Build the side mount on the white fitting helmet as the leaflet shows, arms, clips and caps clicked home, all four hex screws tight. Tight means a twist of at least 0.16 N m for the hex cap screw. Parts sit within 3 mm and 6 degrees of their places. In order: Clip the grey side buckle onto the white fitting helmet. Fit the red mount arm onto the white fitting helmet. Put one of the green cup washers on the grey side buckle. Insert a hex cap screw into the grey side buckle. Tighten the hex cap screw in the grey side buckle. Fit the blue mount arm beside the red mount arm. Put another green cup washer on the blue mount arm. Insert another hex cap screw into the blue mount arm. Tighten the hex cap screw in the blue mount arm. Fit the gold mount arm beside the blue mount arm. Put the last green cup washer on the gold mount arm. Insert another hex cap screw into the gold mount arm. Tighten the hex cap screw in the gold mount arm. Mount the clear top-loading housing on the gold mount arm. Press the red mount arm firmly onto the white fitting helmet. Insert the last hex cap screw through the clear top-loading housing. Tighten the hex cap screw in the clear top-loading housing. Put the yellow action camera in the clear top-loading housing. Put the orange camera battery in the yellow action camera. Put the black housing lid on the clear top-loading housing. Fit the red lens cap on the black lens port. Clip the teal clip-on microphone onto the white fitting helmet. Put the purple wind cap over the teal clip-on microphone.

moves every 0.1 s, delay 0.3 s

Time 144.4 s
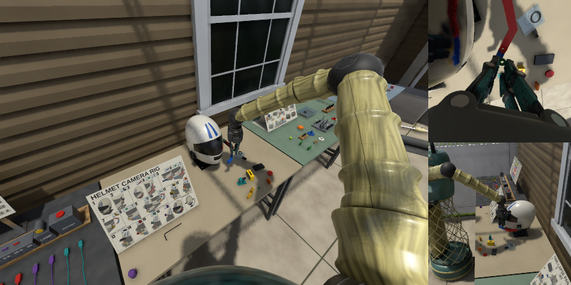C540 R531669437500600499600500501012e594537367 E485540

hold
hold
R499500500
R499501501
R499503502
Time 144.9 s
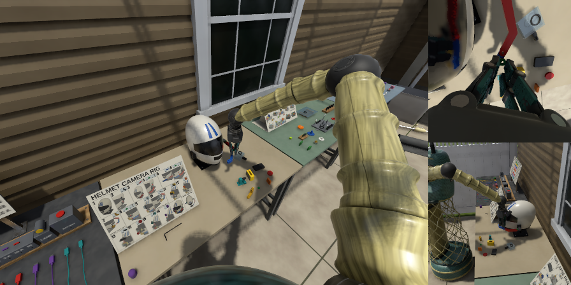C540 R531669438500600500600500501012e594538367 E485540

R499504503
R499504504
R499504503
R499504503
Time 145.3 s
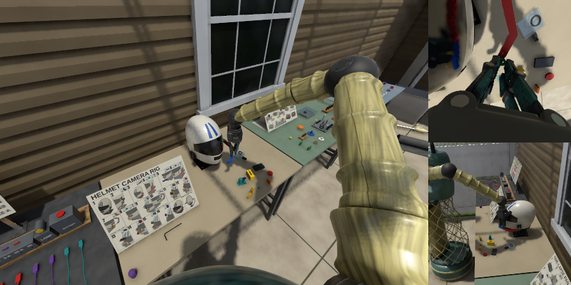C540 R530670438500600500600500501012e593538368 E485540

R499503503500500500500
R499503503
R499504502
R499505500
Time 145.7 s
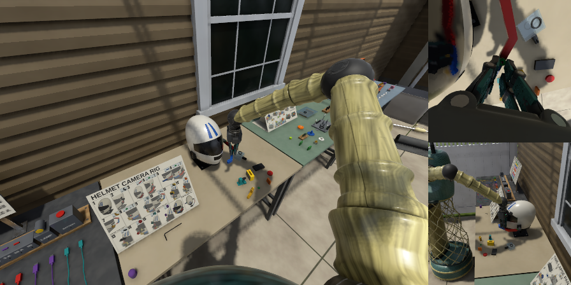C540 R530672440500600500600500501012e592541369 E485540

R499505500
R500504500
R500500499
hold
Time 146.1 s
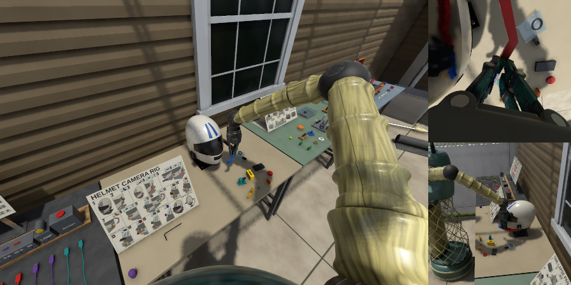C540 R530674441500600500600500501012e591542369 E485540

R500500500
hold
hold
hold
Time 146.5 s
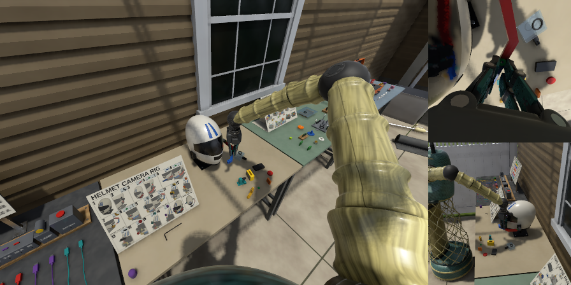C540 R530674441500600500600500501012e592542370 E485540

R499500500500500500512
hold
hold
hold
R500499499
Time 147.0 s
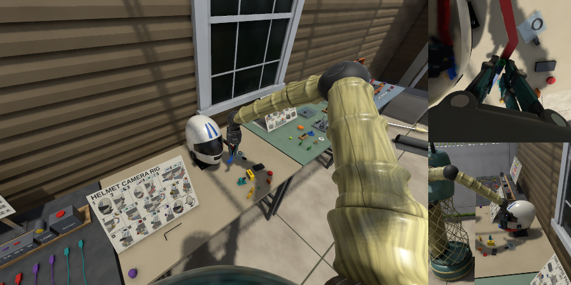C540 R530674441500600500600500501023e591542370 E485540

R500498499
R500496500
R499493500
R499490499
R499485494
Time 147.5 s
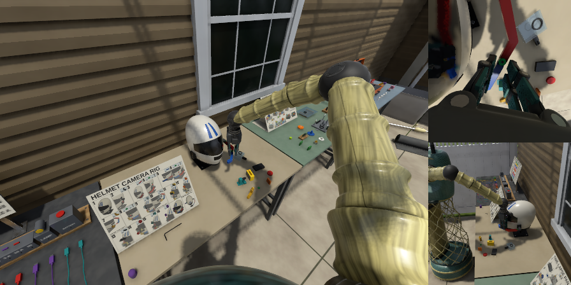C540 R530674441500600500600500501024e592542369 E485540

R498480487499501500500
R496473477499503500500
R493470468499503500500
R488465462498504500500
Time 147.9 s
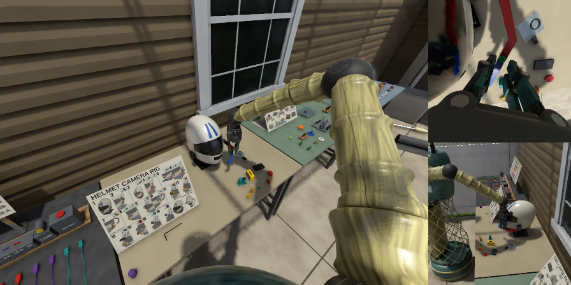C540 R530670440500600500600500501024e593539368 E485540

R482462459497506500497
R473463462497507500500
R464466469498508500500
R455471479498510500500
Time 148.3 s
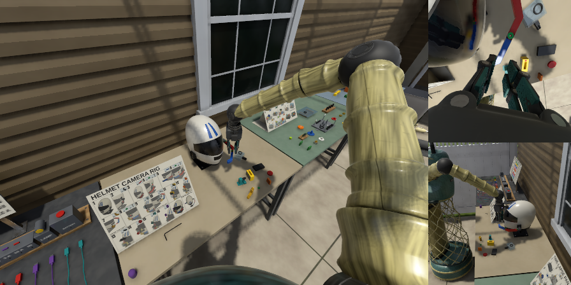C540 R527657427499600499600501496024e597528362 E485540

R447477488498512499500
R442487498498513499500
R439496505498513500500e446498512
R441507511499512500500e444507514
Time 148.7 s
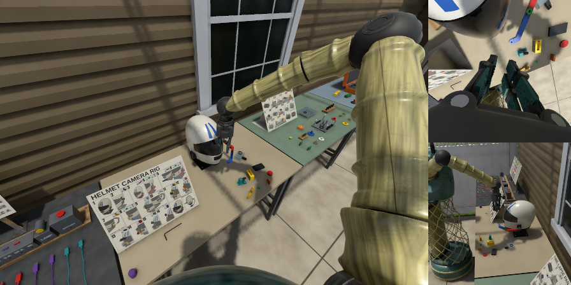C540 R512642414499600497599501484021e591515359 E485540

R442513516501512500500
R445521517501513500500
R447527518501513500500
R450533518502513500500
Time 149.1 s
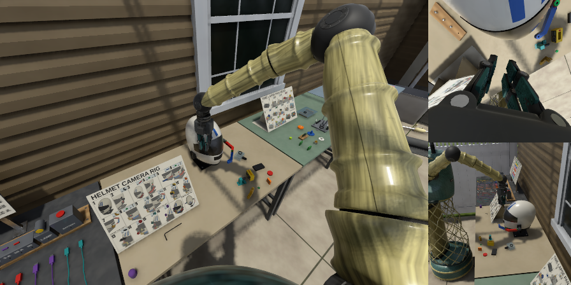C540 R487640416499600494594499465021e568514363 E485540

R453537517502512500500
R457542515502512500500
R459545514502513500500
R463548512503512500500
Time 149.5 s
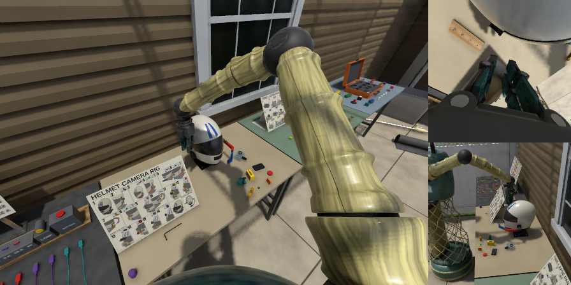C540 R463651423500600495585498447021e544525369 E485540

R466550510503511500500
R471547507503511500500e463541499
R477541505503509500500e469533496
R485530504502506501500
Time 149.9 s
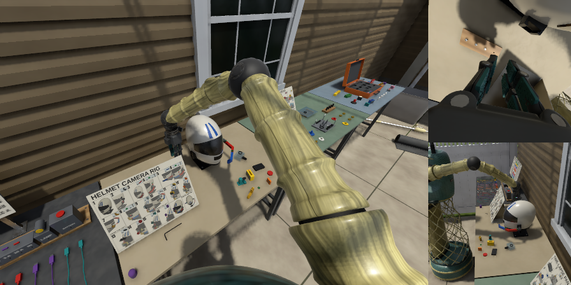C540 R445670430500600497574498432021e524544372 E485540

R491518503502504501500
R497509502
hold
hold
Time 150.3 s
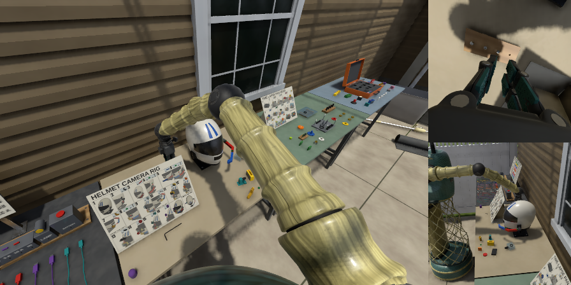C540 R435688432500600498564499423021e511560372 E485540

hold
R500503500
R500507501
R500512501
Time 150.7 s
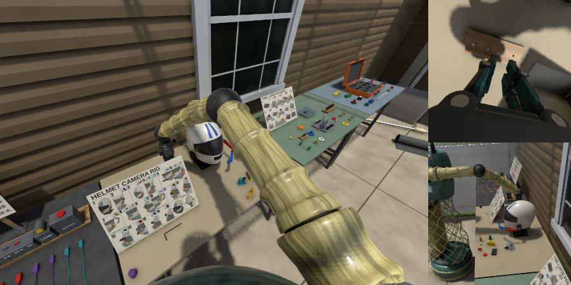C540 R434690433500600500563500422021e509562371 E485540

R500516501
R500517501
R500518500
R500517499
